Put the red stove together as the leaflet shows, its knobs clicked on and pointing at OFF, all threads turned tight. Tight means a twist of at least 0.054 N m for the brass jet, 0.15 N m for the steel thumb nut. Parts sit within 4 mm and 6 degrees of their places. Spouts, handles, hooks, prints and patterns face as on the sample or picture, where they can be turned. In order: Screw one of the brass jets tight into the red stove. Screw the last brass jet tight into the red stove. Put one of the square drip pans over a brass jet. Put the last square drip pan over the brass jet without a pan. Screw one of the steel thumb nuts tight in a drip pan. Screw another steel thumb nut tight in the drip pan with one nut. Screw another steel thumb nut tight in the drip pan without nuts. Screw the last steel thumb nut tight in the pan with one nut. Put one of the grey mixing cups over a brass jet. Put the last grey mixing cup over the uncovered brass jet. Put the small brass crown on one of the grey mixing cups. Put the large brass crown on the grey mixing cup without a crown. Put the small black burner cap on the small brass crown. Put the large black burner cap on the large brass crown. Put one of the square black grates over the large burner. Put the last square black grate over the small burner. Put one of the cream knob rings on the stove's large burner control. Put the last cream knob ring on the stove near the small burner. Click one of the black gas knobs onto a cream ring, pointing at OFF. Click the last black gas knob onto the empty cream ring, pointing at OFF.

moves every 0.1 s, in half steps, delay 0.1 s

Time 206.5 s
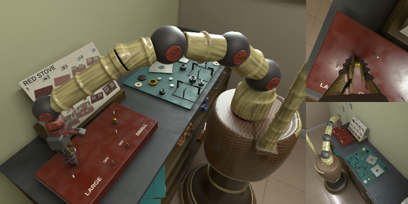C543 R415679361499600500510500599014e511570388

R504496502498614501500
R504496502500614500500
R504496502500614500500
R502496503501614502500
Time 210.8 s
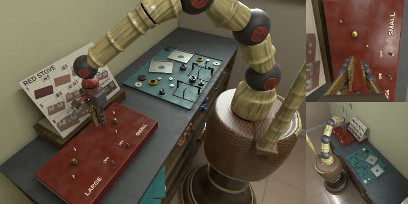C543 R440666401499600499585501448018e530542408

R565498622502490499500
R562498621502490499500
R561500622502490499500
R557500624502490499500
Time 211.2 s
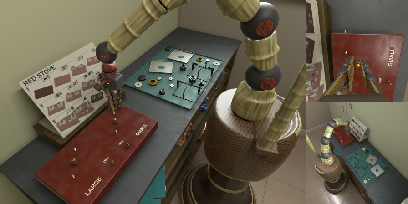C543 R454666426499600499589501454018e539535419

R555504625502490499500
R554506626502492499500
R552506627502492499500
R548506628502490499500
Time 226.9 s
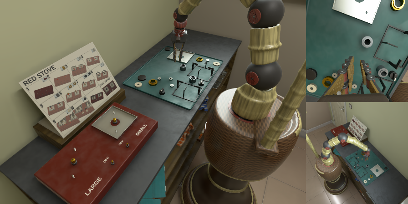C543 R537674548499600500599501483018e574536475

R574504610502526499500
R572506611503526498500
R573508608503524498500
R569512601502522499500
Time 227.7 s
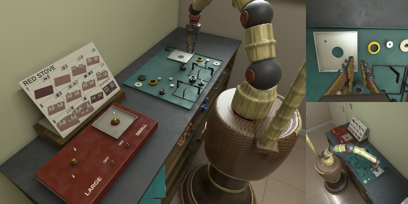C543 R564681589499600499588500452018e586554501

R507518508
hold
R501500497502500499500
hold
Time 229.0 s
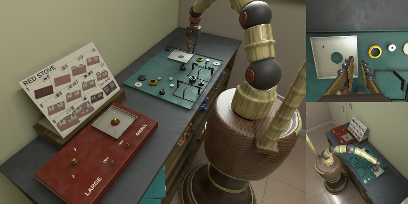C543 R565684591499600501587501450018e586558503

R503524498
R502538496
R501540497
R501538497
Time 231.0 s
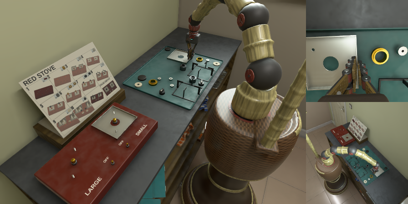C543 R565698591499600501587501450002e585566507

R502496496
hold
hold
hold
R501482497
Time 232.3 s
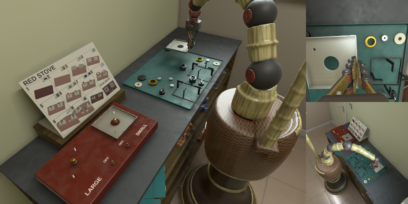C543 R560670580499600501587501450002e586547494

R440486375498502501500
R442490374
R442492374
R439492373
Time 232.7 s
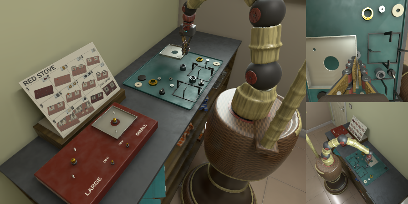C543 R548668554500600501586501449002e581535478

R439492373
R439490373
R440490375
R438492376
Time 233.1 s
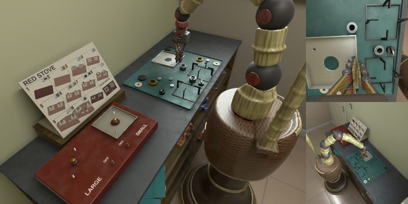C543 R535667527500600501586501449002e578528463

R437492377
R436492375
R436490375
R436490375
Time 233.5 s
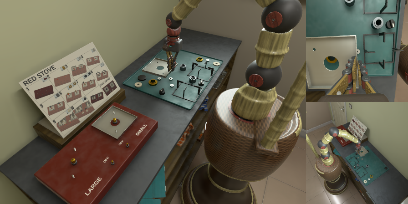C543 R521666501500600501586500449002e575524449

R435492378
R435492378498502501500
R433492379
R433492379
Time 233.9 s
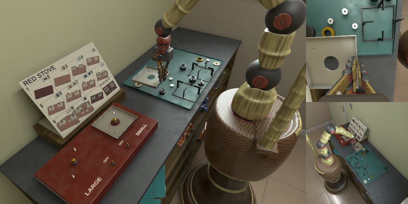C543 R507665476500600501586500448002e572522438

R433492379
R433492379
R430492378
R429492379
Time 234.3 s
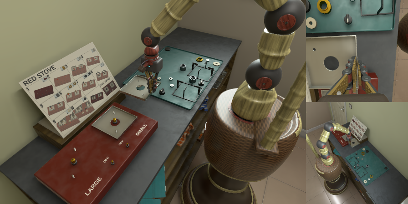C543 R493664450501600501586500448002e567522429

R430494381
R431494383
R431496383
R428496382
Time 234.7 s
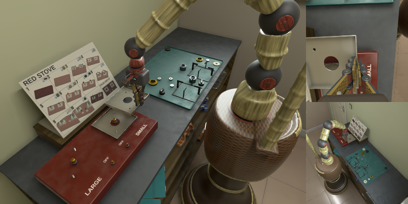C543 R479663425501600501586500448002e558524420

R426496383
R426494383498502504500
R428496382
R428496382
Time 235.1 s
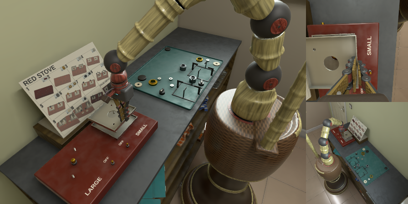C543 R463663400500600500585500448002e548529410

R426496383499500503500
R425496384
R425498384
R430500390
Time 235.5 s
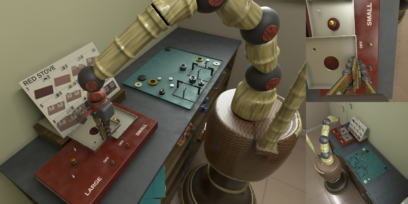C543 R448663375501600500585500448002e537538399

R435504399
R445510414
R455520431
R472530456
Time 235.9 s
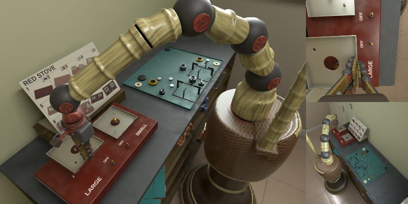C543 R435666355501600500585500448002e526550388

R484532477
R495526491
R502514499
R503504501
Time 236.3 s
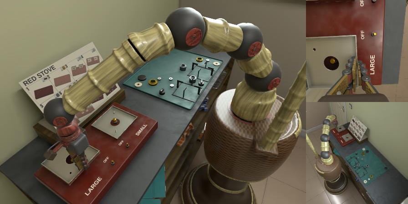C543 R431673350500600499585500448002e522557384

hold
hold
hold
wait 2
R504494507
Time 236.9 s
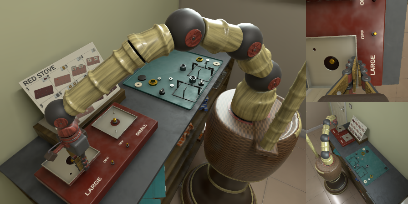C543 R431673350500600499585500448002e521558384

hold
R505494504
hold
hold
R503502501503500505500
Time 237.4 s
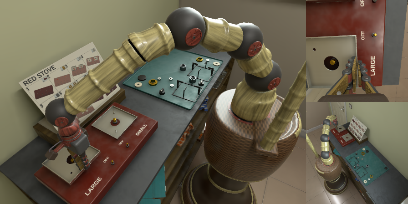C543 R432673350500600499585500448002e522557384

R504508502503500510500
R504514502
R504514502
R501518502
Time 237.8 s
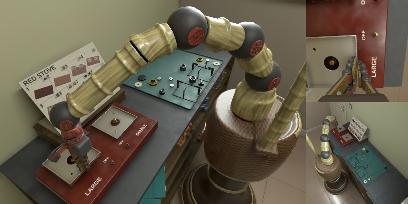C543 R432675350496600501585504448002e523557384

R501518502
R503514501
R504508502501502502500
R504504502
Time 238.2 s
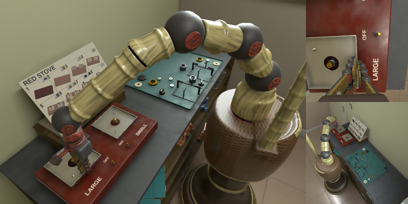C543 R432680350496600501585504448002e521559383

R503502501
R503500501
Re484508493
hold
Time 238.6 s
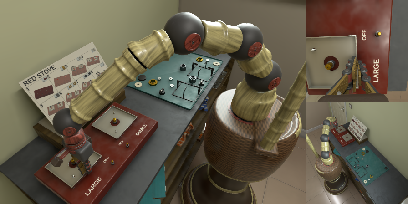C543 R432682350496600501585504447002e521560383

hold
R504498502500500500510
R504498502500500500508
hold
hold
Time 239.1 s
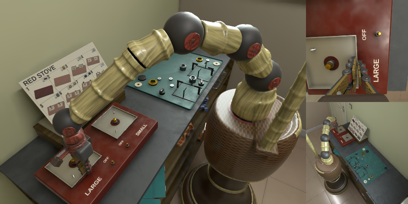C543 R432682350496600501585504447002e520559383

hold
hold
R503494501
hold
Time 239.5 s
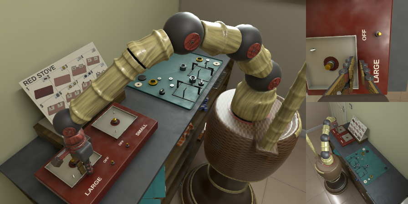C543 R432682350496600501585504447014e520560383

hold
hold
R503482501
R502464503500498500526
R507442512500490500500
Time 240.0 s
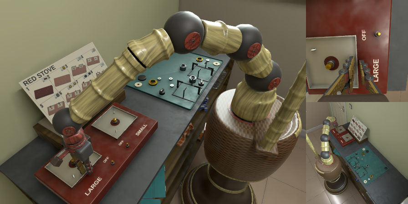C543 R432680350496600501585504447014e521559383

R515432529500478500500
R530436566500462500500
R546452601501448497500
R555472621502442496500
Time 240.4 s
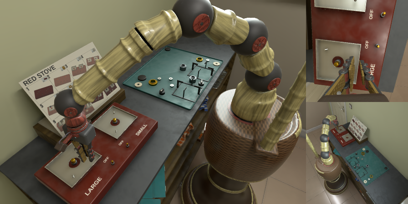C543 R436668360496600501594504466014e526550388

R554484623502440496500
R555496625502440496500
R554496623503440498500
R555498625503440498500
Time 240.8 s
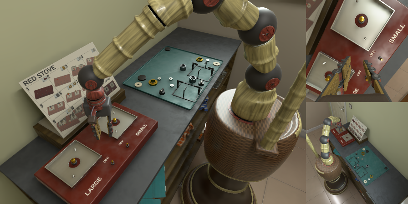C543 R447666386497600500600503509040e535539401

R555496625503440498500
R555498625501440497500
R555498625502440496500
R555502625503440498500
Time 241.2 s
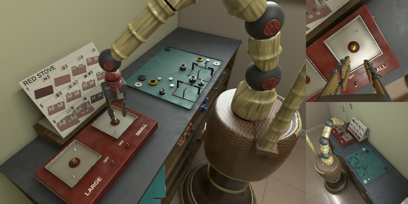C543 R458666412497600500586503550040e543532413

R554502623503440498500
R554506623502440499500
R554508623502440499500
R553510625503440498500
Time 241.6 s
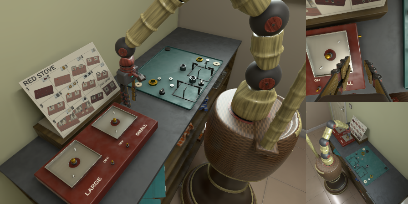C543 R469667439497600500557502582040e549529424

R553510625503440498500
R554510623503440498500
R555510625502440499500
R554510626502440499500
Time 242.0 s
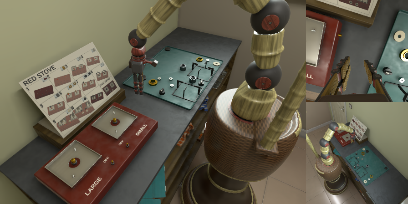C543 R480670465498600500517501599040e553529435

R554512626503440498500
R551512626503440498500
R552512623502440499500
R553512625503440501500
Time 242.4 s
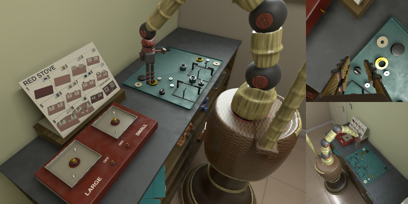C543 R491673491499600499473500596040e556531448

R552512623503440501500
R548518613503444498500
R542524598503450498500
R530530575503460498500
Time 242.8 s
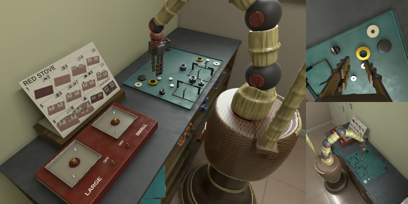C543 R501677516499600499436500577040e558535461

R522532552503468501500
R511528526503478501500
R505518509503488501500
R500506500
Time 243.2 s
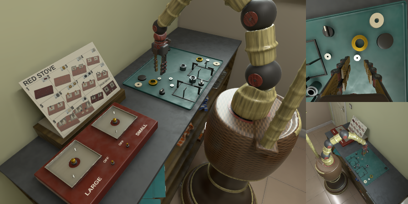C543 R505684526499600500422499562040e558541470

R501500497502498499500
hold
hold
hold
hold
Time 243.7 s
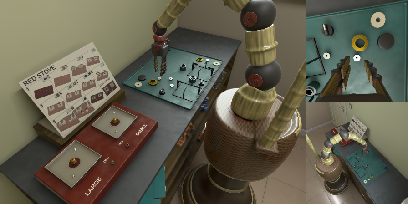C543 R505684526499600500421499561040e557542470

R500496496
R500496493
hold
hold
hold
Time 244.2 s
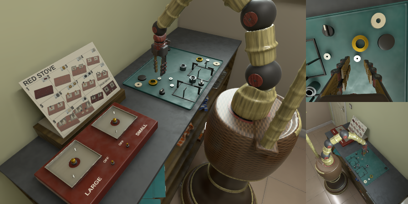C543 R505684525499600500421499561040e557542470

R499510498
R499524498
R501536497
R502538499
R503534498
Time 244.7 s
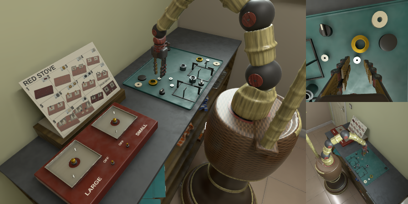C543 R505689526500600500421500561040e555545472

R502526496
R501516497
R501508497
R501502497
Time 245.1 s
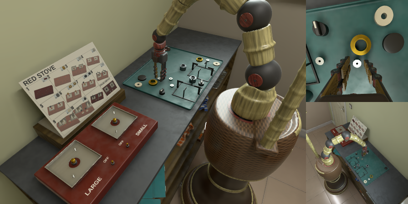C543 R505696526499600500421499561040e553548474

hold
R502496499500500500470
hold
hold
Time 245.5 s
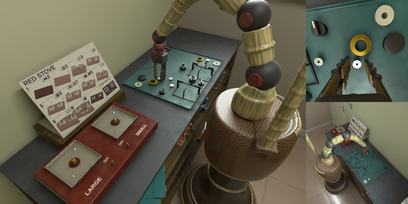C543 R505697526499600500421499561040e553549474

hold
hold
hold
hold
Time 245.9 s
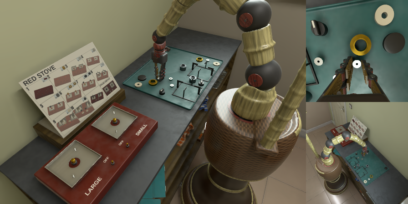C543 R505697526499600500421499561023e553549474

hold
hold
hold
hold
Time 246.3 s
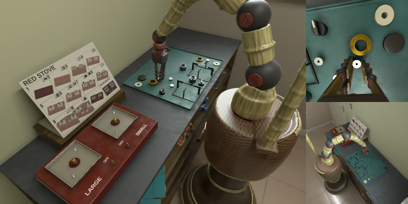C543 R505697526499600500421499561022e553549474

hold
R501482497
R500466496
R496442486501490502500
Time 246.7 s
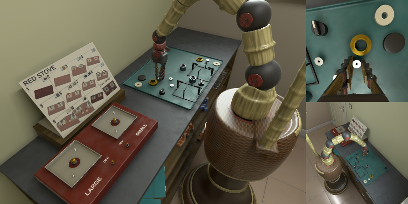C543 R505696526499600500421499561022e553548474

R492430470500478500500
R476432435500464500500
R461444402499452498500
R452458384499444498500
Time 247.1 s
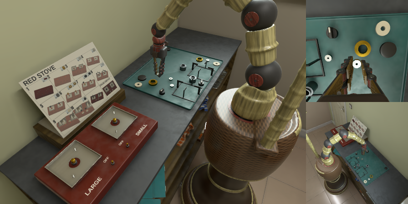C543 R503684519499600501413499549022e556540466

R449468379500442500500
R451474378498444501500
R451474378498444501500
R451474378497444499500
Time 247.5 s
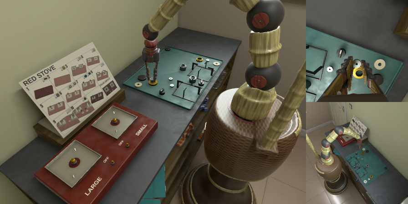C543 R492677494499600501401499510022e555533451

R450476376497442499500
R448474377497442499500
R449476379498444501500
R450476381497444502500
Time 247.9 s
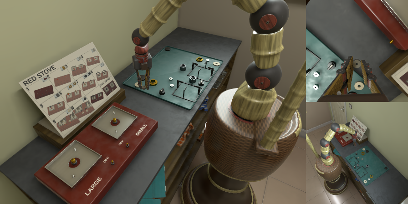C543 R481672468500600501405500469022e552530438

R452474380497442502500
R449474379498442501500
R449476379498444501500
R449482379497444499500
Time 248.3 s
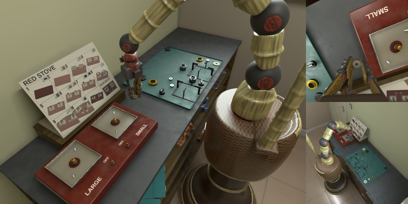C543 R470667443499600501425500433022e550529427

R450486381497444499500
R452492387498446501500
R456502394497450502500
R463512410497456502500
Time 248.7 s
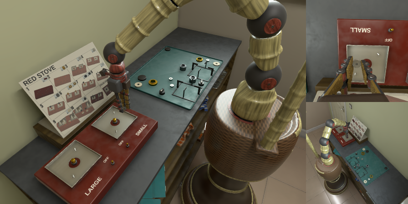C543 R460664417500600501458501409022e544531416

R469522428498464501500
R480530454498472501500
R490536476498480501500
R498528492498490501500
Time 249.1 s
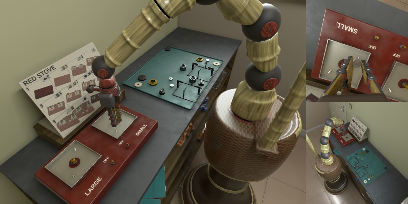C543 R453669401500600500484500401022e538536409

R502514499
R503504501
hold
hold
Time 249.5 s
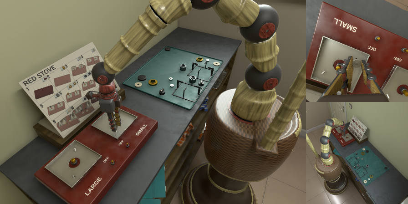C543 R453674400499600500488500401022e536539409

hold
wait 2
R503496505
hold
hold
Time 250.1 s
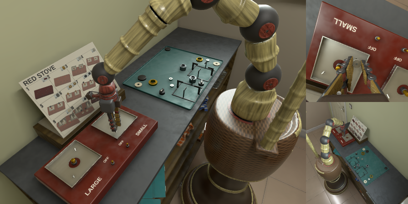C543 R452674400499600500488500401022e536539409

R504496502
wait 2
R503500501500494500500
R503504501500490500500
R503508501
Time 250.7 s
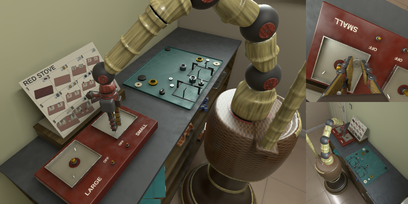C543 R453674401499600500490500401022e536539409

R503508501
R503510501
R503510501
R503508501
